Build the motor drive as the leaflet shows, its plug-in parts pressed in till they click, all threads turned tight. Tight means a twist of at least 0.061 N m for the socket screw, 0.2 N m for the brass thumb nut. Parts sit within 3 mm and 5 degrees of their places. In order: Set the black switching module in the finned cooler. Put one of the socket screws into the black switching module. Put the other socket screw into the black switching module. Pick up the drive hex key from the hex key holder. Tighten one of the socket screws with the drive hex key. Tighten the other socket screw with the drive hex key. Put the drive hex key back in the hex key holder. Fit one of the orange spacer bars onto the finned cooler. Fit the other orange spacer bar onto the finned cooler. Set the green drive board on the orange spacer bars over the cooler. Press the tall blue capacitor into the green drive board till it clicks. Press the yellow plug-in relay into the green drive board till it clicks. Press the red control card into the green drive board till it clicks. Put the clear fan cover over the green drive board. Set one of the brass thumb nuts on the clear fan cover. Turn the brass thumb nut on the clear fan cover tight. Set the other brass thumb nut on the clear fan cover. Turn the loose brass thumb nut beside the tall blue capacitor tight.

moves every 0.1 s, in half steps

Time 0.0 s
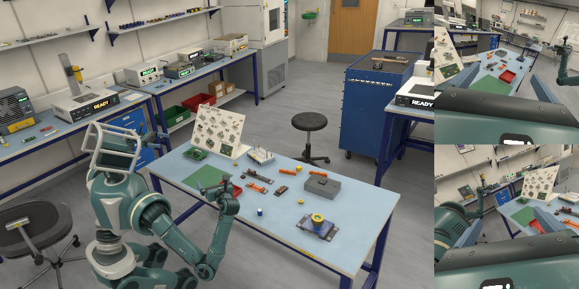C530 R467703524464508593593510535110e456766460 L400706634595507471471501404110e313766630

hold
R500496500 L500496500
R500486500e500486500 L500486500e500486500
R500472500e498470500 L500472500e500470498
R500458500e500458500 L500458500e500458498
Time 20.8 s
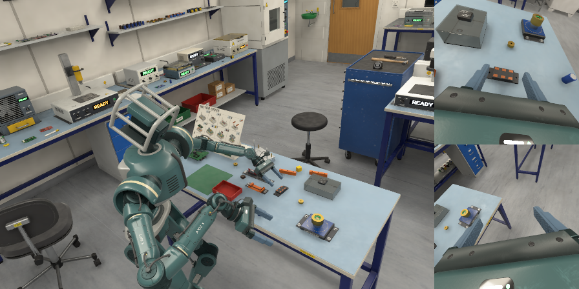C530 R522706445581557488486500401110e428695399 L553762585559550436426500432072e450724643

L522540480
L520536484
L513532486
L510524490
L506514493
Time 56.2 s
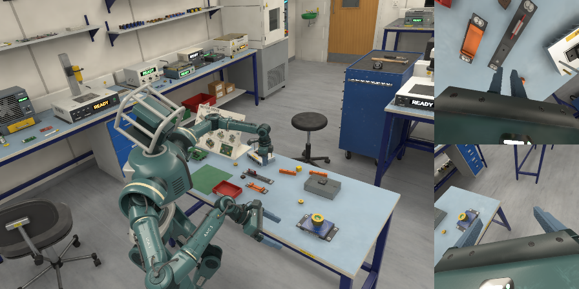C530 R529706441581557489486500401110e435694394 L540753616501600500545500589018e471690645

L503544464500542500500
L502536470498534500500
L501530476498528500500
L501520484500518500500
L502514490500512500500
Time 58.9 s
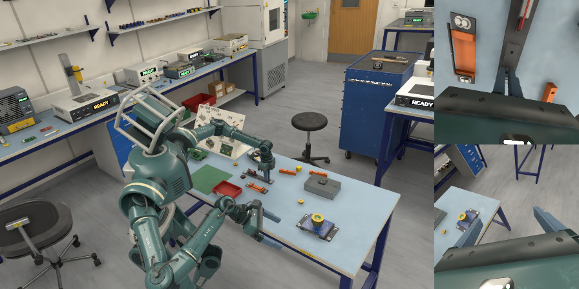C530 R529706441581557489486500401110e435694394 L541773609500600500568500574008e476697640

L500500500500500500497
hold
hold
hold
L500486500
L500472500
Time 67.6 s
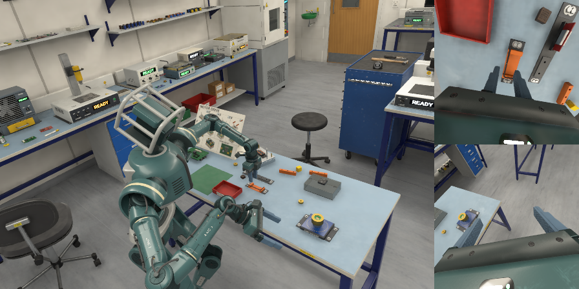C530 R529706441581557489486500401110e435694394 L520760592500600500568500573030e469691645

L500518500
hold
hold
hold
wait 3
L500516502500498500492
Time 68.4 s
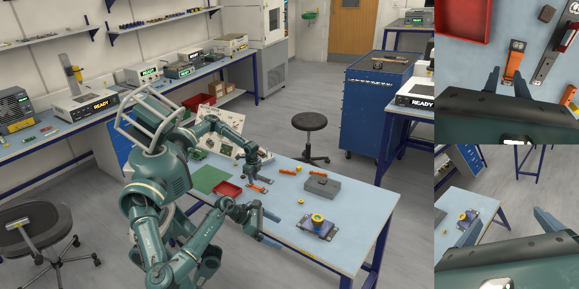C530 R529706441581557489486500401110e435694394 L520762592500600500568500573030e469692645

L500534502500498500489
L500542502
L500538502
L498532500
L500524502
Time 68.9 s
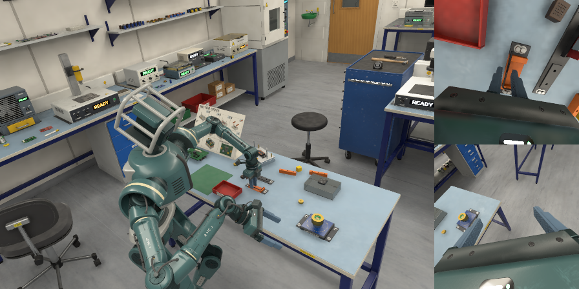C530 R529706441581557489486500401110e435694394 L519772593500600500568500573019e470694644

L500514500
L500504500
hold
L500498500498500500481
hold
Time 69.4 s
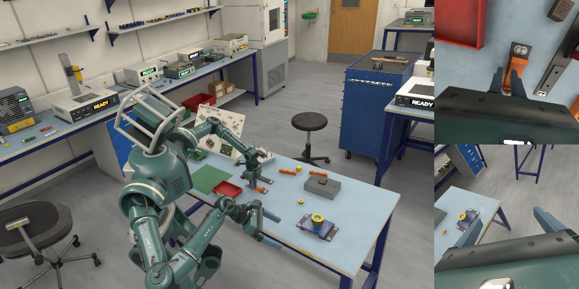C530 R529706441581557489486500401110e435694394 L519773593500600499568500574013e470695644

hold
hold
hold
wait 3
L502478500
L507456497
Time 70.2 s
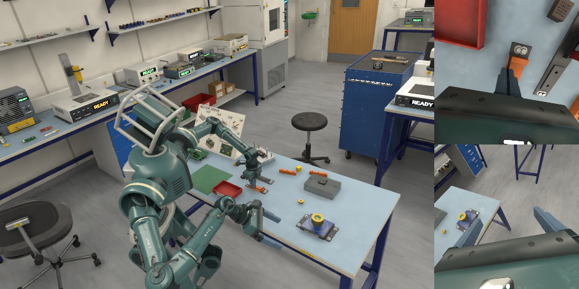C530 R529706441581557489486500401110e435694394 L519772593500600499568500574003e469694645

L526440485502506500500
L547438471502510502500
L570440459500516502500e557504463
L582444451500518500500e567506451
L586448448500520498500e571502443
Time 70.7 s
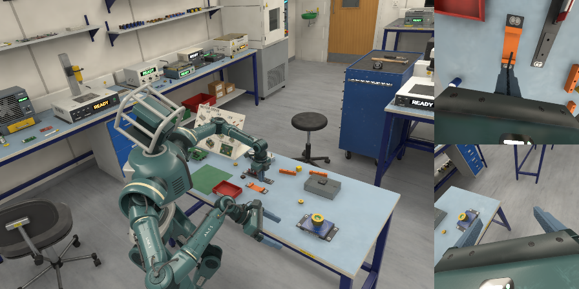C530 R529706441581557489486500401110e435694394 L533756585499600500575501566003e480694638

L584450448500520500500
L577454455500518500500
L563460462500514498500
L545472472500510498500
L530482484500508500500
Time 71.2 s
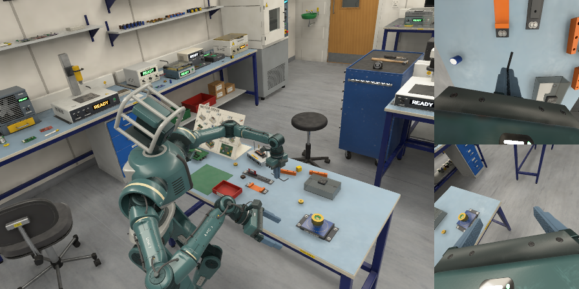C530 R529706441581557489486500401110e435694394 L550745575500600500583501555003e494694623

L516492493500504500500
hold
hold
hold
B500500501
B500500505
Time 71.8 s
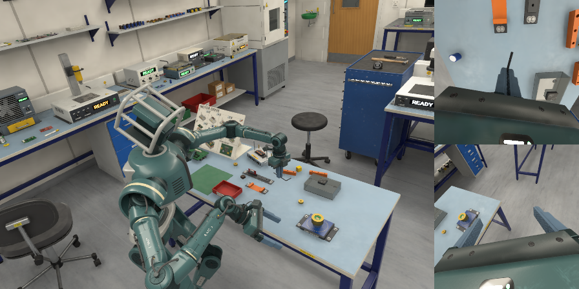C530 R529706441581557489486500401110e435694394 L552744573500600500585501553003e495693622

B500500510
B500500516
L500500500 B500500522
B500500527
B500500532
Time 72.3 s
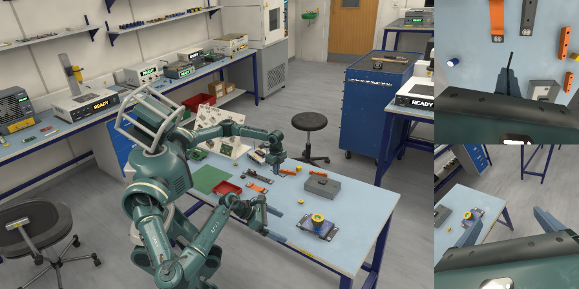C530 R534706449582557494493500400110e443694396 L549744583500600500581501559003e489693627

B500500537
B500500543
B500500548
B500500552
B500500556
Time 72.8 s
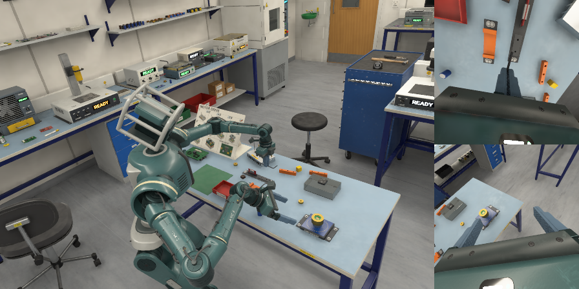C530 R543706467582557505507500400110e463694403 L540744602500600500572501569003e471693639

B500500561
B500500565
B500500568
B501500572
B501500575
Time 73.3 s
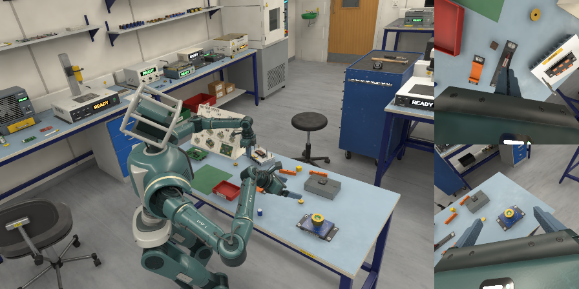C530 R553706500579557524529500404110e490694420 L518744630500600500554501584003e443693650

B500500579
B500500581
B500500583
B500500585
B500500587
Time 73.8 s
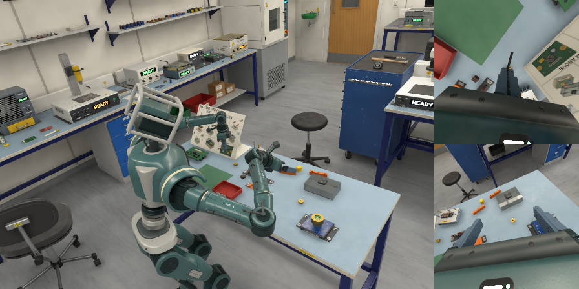C530 R553706547567557548558500419110e517694448 L479744659500600499525501597003e404693655

B500500588
B500500589
B500500590
B500500590
B500500590
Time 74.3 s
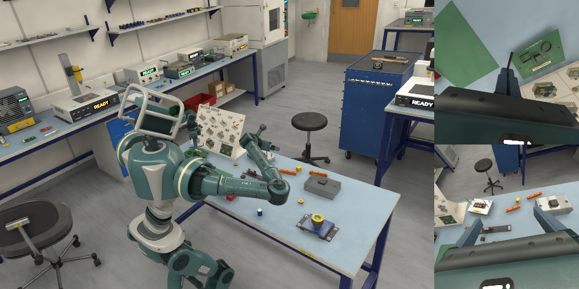C530 R538706592548557567581500441110e536694487 L432744675500600499492501600003e363693647

B500499590
B500499589
B500500588
B501500586
B501500584
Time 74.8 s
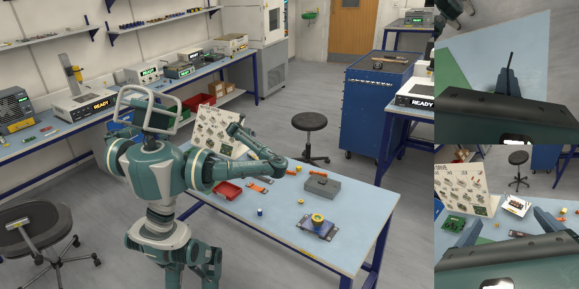C530 R510706630524557578595500470110e541694530 L383744675500600500461501592003e326693626

B500500582
B500500580
B500500577
B500500574
B500500571
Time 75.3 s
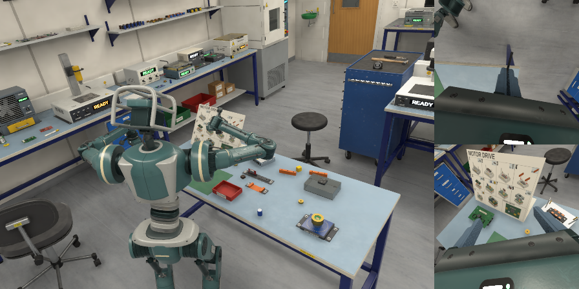C530 R476706655501557582600500498110e534694567 L342744662500600500437501577003e301693599

B500500568
B500500563
B500500559
B500500554
B500500550
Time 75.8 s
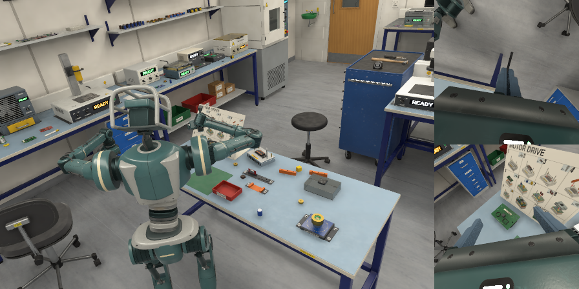C530 R448706666484557581598500519110e521694594 L315744645501600500422501563003e287693573

B501500545
B501500541
B500500536
B500500530
B500500524
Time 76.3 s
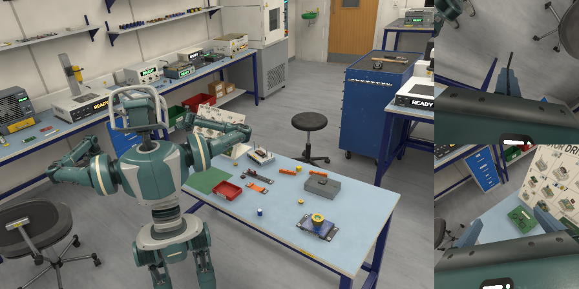C530 R426706670472557577594500534110e510694610 L298744630501600500413501550003e281693555

B500500519
B500500514
B500500508
hold
hold
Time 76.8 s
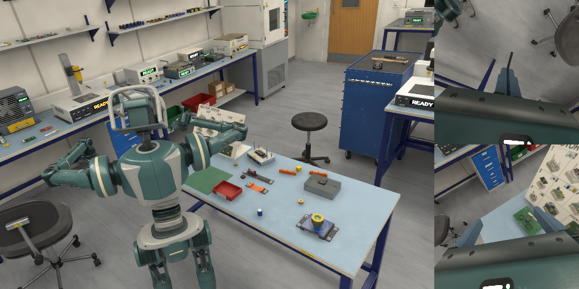C530 R418706671468557576592500539110e506694614 L292744624501600500411501545003e280693550

R487494493497496504493 L513490505506506499500
R473486484492490509478 L530480512513512499500
R454476474485480513500 L550468523521520498500
R439470467480474518471 L567456530529526496500
R425464460477470524500 L581448535534530495500
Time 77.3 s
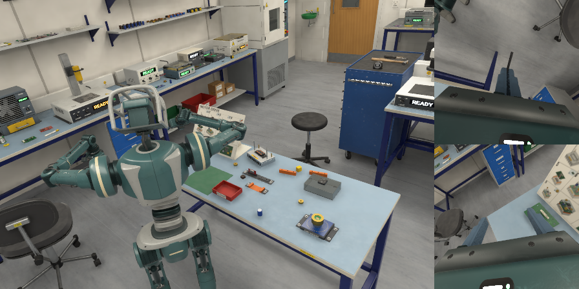C530 R410701666454560565586512549080e504693616 L302738628503599514418494557003e279693549

R419460455476468526471 L586444536536532495500
R418456452474466525500 L590442537538534496500
R422456453475468523475 L592440537538534496500
R429460457477470522500 L590442537538534496500e505496513
R438466463481474521485 L590440537538534494500e507496516
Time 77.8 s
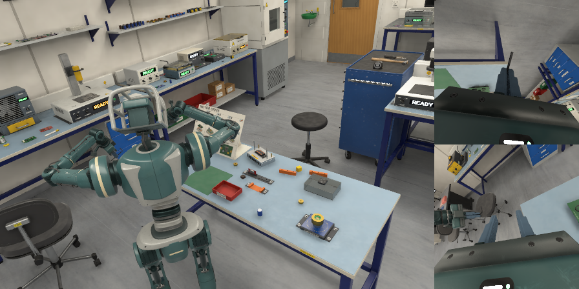C530 R389691654427559535564541565037e495693622 L325723637514589543437475574003e280692551

R451472469484478517500 L591440535538534494500e510498520
R460478475487484512497 L593440534536534495500
R473484484492488509500 L593438534538534496500
R484490490494492507500 L591438533538534496500
R493496494 L584444530534532495500
